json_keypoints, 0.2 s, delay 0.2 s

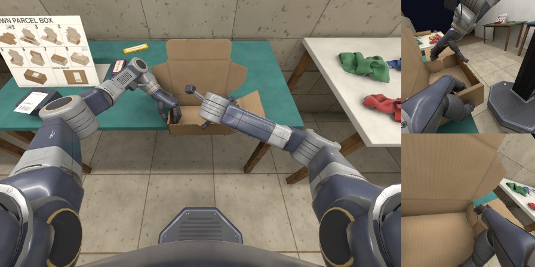R 515 -61 843, 15 15 -98, 79 -62 2, 96, tips 15 -37 105, 20 130 107, 4 131 108, -13 131 104, -31 125 83. L 500 128 816, -50 -2 -87, 10 99 -8, 4, tips 18 -40 123, 21 -59 125, 4 -58 124, -12 -56 121, -27 -57 109. Base. Head 0 58. Camera 100 0 1369, 53 0 -85, 0 -100 0
{"right": {"points": [497.0, -79.2, 960.5, 469.4, -24.9, 842.0, 560.6, -96.6, 844.7], "thumb": [15.4, -36.9, 105.4], "index": [20.5, 129.5, 107.0], "middle": [3.7, 130.9, 107.8], "ring": [-12.7, 130.5, 104.2], "little": [-31.0, 125.2, 82.9]}, "left": {"points": [559.7, 130.4, 920.2, 501.0, 139.8, 815.3, 498.7, 116.2, 817.2], "thumb": [17.7, -39.7, 122.6], "index": [21.2, -59.2, 125.1], "middle": [4.5, -57.8, 124.0], "ring": [-12.3, -55.6, 121.3], "little": [-27.4, -57.0, 109.1]}, "base": [0.0, 0.0, 0.000], "head": [0.000, 1.011]}

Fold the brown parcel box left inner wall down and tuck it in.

{"right": {"points": [498.3, -78.7, 957.1, 470.1, -24.6, 838.6, 561.2, -96.4, 840.9], "thumb": [15.0, -36.1, 105.8], "index": [20.5, 127.5, 109.1], "middle": [4.3, 130.5, 108.4], "ring": [-12.6, 130.6, 104.1]}, "left": {"points": [558.7, 129.4, 898.0, 499.7, 137.6, 793.3, 497.7, 117.7, 794.8], "thumb": [16.2, -50.5, 119.1], "index": [20.4, -50.6, 122.0], "middle": [4.6, -55.1, 123.1], "ring": [-12.3, -54.5, 121.2], "little": [-27.5, -56.9, 109.1]}, "head": [-0.002, 1.010]}
